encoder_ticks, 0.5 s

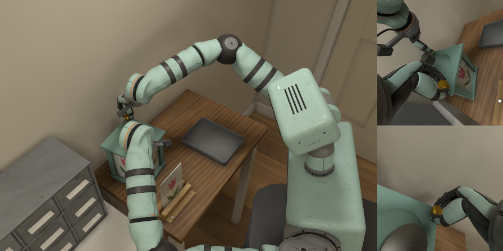R joints 129 50 -109 79 113 -92 120, 662 -179 199, -1 0 -100, 79 -62 -1, 20, tips 14 23 104, 20 55 106, 5 55 106. L joints 94 33 -45 86 102 -96 43, 576 -32 199, 0 1 -100, -59 80 1, 20, tips 13 -24 104, 20 -56 105, 6 -57 105. Torso joints 154. Base. Camera 282 552 990, 16 -67 -72, -97 -23 0
3517,2612,812,2943,3335,1000,3408,20,14,23,104,20,55,106,5,55,106,3116,2428,1541,3032,3206,954,2538,20,13,-24,104,20,-56,105,6,-57,105,154,0,0,2048

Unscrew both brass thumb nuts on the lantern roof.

3325,2782,1076,2988,3328,1307,2492,5,13,35,101,19,48,104,5,47,103,3305,2399,1289,3041,3209,694,3467,5,14,-35,101,19,-50,104,5,-50,103,154,0,0,2048
